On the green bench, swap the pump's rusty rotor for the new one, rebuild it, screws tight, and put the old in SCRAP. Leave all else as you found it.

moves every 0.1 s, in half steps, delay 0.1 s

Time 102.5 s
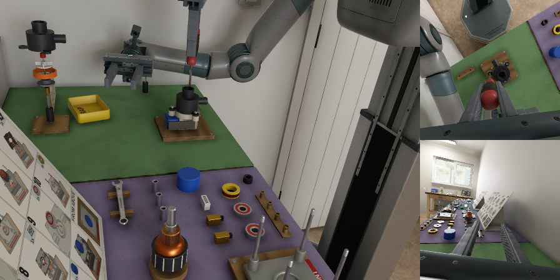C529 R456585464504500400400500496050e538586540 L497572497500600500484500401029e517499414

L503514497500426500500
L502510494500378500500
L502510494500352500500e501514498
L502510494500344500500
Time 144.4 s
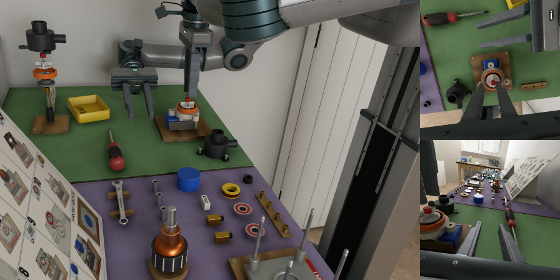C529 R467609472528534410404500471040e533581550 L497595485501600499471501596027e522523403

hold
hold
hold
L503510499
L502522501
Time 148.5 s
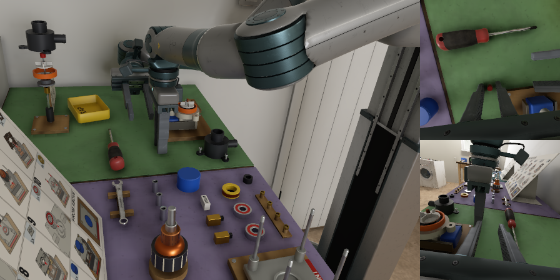C529 R468609472528534410404500471040e533581550 L482623456500600500471500596028e530535388

hold
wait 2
L503480499e491482501
L504458502500500500540e488472497
L507426509
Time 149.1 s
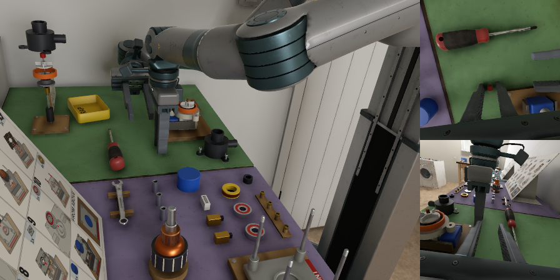C529 R468609472528534410404500471040e533581550 L482623456500600501471499596028e530535387

L514402523
L523386544
L532384563
L542398587
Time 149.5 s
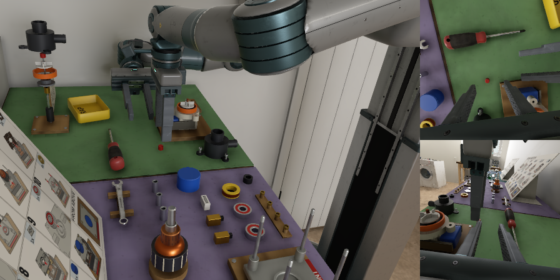C529 R468609472528534410404500471040e533581550 L484610459500600501471499596068e527528386

L551420601e472466566
L554450609e476480577
L553476607
L545496588
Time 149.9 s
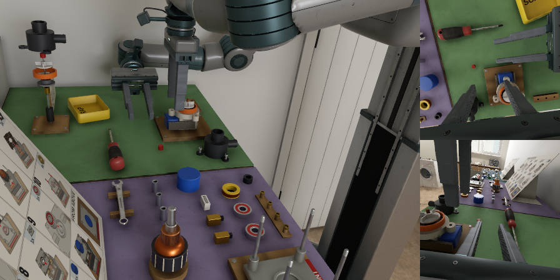C529 R468609472528534410404500471040e533581550 L490596473500600500471499596068e523522395

L535508567
L521510539
hold
hold
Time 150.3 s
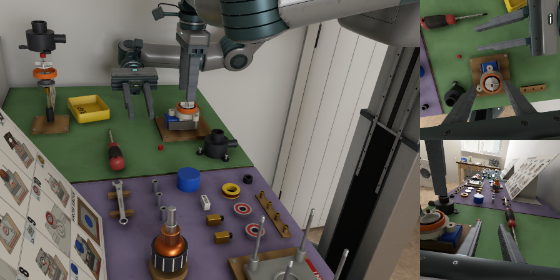C529 R468609472528534410404500471040e533581550 L496596485500600500471500596068e522524404

hold
hold
L503516499
L504534500
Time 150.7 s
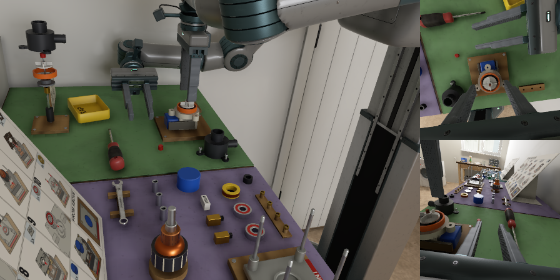C529 R468609472528534410404500471040e533581550 L496597486500600500471500596068e522524405

L505548498
L505548498
L503540499
L503528499
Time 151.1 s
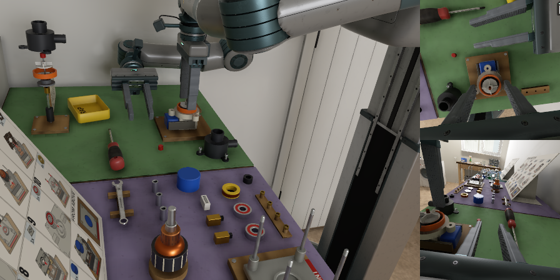C529 R468609472528534410404500471040e533581550 L497604486500600500471500596068e523528405

L503516499
hold
hold
hold
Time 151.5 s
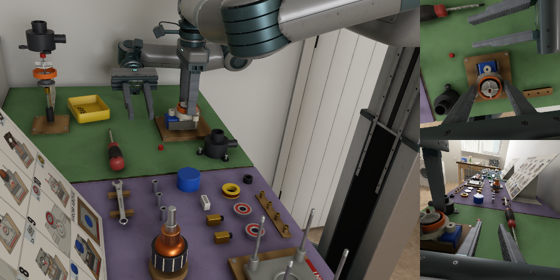C529 R468609472528534410404500471040e533581550 L497607486500600501471500596068e524530406

L503498499500498500460
L503498499500500500460
L503498499500500500460
L503498499500500500490
L503498499499500502490
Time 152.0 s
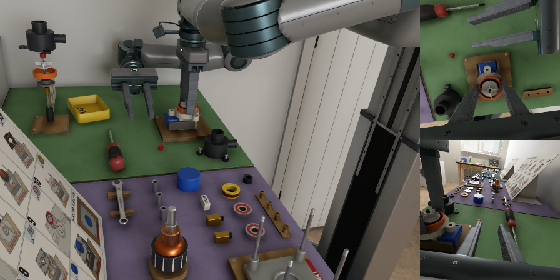C529 R468609472528534410404500471040e533581550 L497607486500600500471500596054e524530406

L503498499499500502490
hold
L503498499500500500500
hold
hold
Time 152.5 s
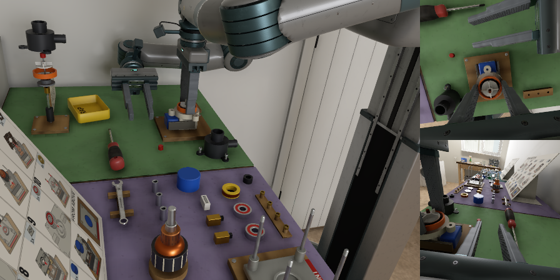C529 R468609472528534410404500471040e533581550 L497607486500600500471500596054e524530406

hold
hold
L503484499
L503470499
L503454499
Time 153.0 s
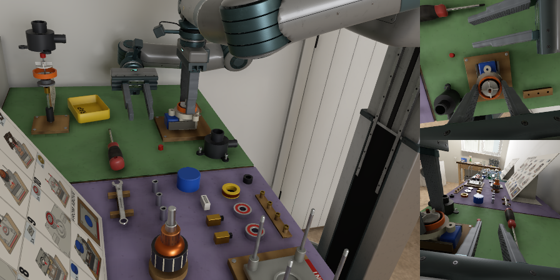C529 R468609472528534410404500471040e533581550 L497606486500600500471500596054e524530406

L502448496e490468494
L503446488
L503448473
L501462442
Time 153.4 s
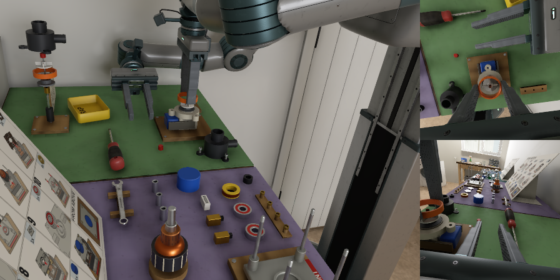C529 R468609472528534410404500471040e533581550 L496599486499600500470500596054e523526405

L499478409
L497500382
L497516367e531504385
L497532362e537508385
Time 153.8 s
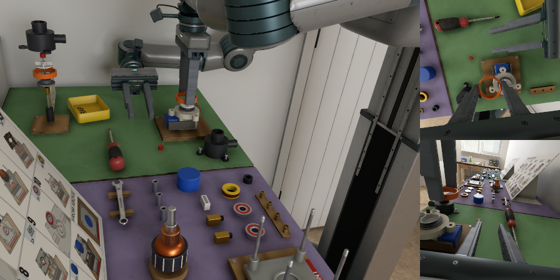C529 R468609472528534410404500471040e533581550 L496595472500600500470499596054e523523394

L498544365e541510391
L499566383
L501586405
L502598438
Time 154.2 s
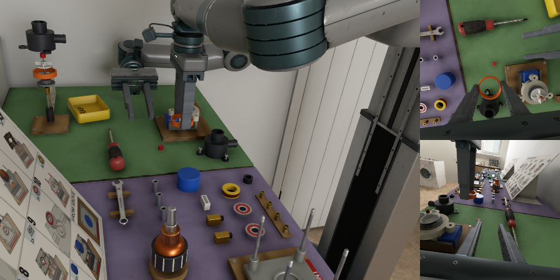C529 R468609472528534410404500471040e533581550 L495603452500600501470499596054e529525376

L502598464
L502580486
L503560493
L503540499
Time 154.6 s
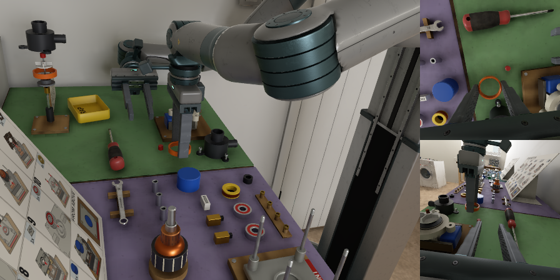C529 R468609472528534410404500471040e533581551 L495618446500600500470500596054e534533373

L501526498
L503514499
L503506499500500500514
hold
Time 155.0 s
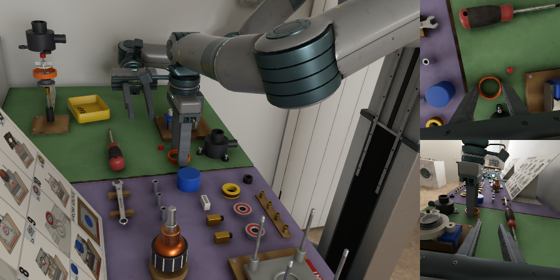C529 R468609472528534410404500471040e533581551 L495622446500600500470500596054e535536373

hold
hold
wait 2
L503482499
L503464499e492476492
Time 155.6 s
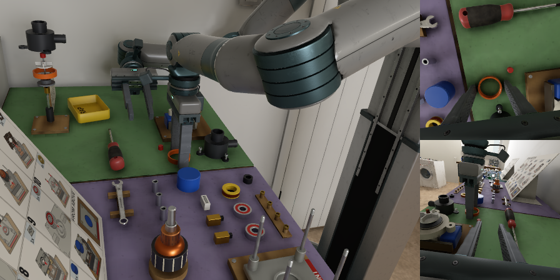C529 R468609472528534410404500471040e533581551 L495623446500600500470500596068e535536374

L501436498e489464489
L503416499500500500484e486452486
L502410501e486450488
L502414510
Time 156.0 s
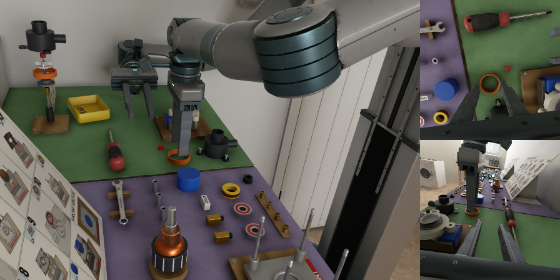C529 R468609472528534410404500471040e533581550 L494613446500600500470500596052e534532372

L506426533
L506436563
L506446594500500500500
L507452613
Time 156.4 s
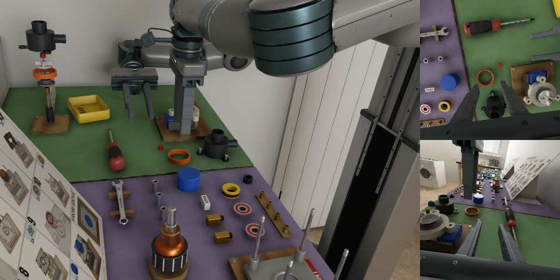C529 R468609472528534410404500471040e533581550 L495602451500600500470500596052e531525373

L508460625e460486605
L509466629e464488613
L508478625e470494613
L507490612e478500604
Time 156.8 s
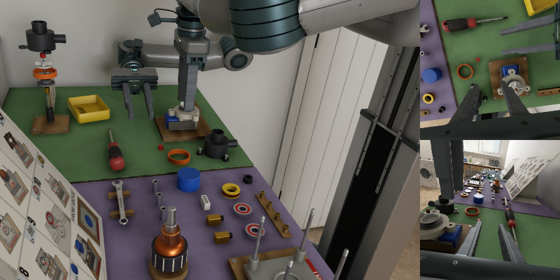C529 R468609472528534410404500471040e533581550 L496596471500600500470500596052e525523389

L506500589
L506508563
L504508536
hold
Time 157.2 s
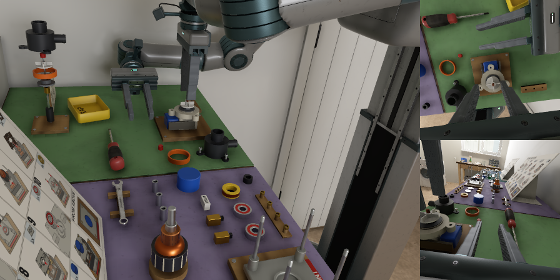C529 R468609472528534410404500471040e533581550 L497596485500600500470500595052e522523403

hold
hold
hold
L503512499
L503524499
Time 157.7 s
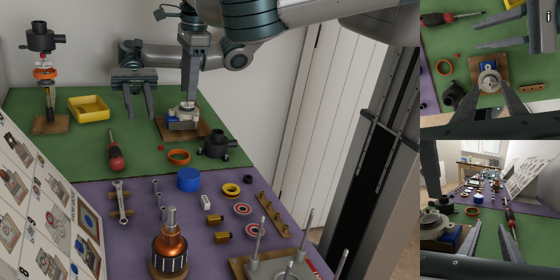C529 R468609472528534410404500471040e533581550 L497597486500600500470500596052e522524405

L503534497
L503532497
L503528497
L503520499
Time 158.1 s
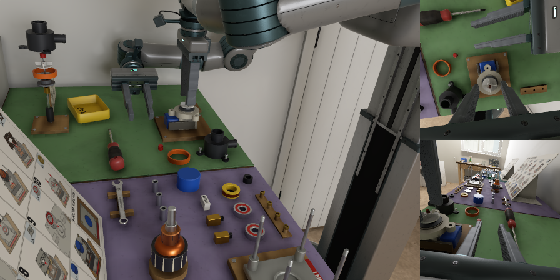C529 R468609472528534410404500471040e533581550 L497601486500600500470500596052e523526405

L503512499
hold
hold
hold
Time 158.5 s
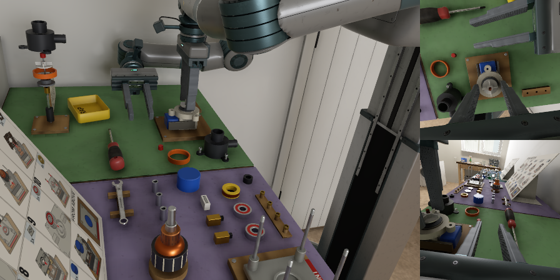C529 R468609472528534410404500471040e533581550 L497604486500600500470500596052e523528406

L503498499500500500460
L503498499500500500460
L503498499500500500462
hold
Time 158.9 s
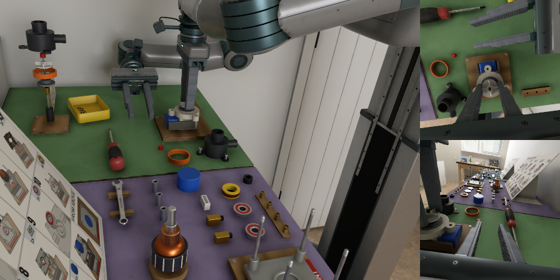C529 R468609472528534410404500471040e533581550 L497604486500600500470500596037e523528406

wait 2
L503484499
L503470499
L503454499
L503446499
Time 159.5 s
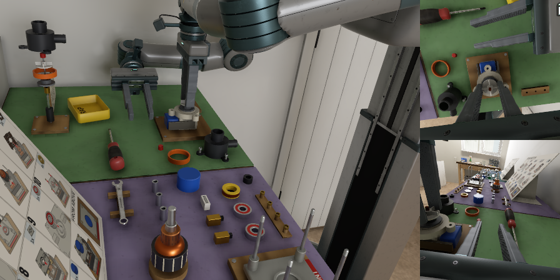C529 R467609472528534410404500471040e533581550 L497602486500600500470500596037e523527406

L503442499
L500442496
L487448484e492468488
L466456466e494468478
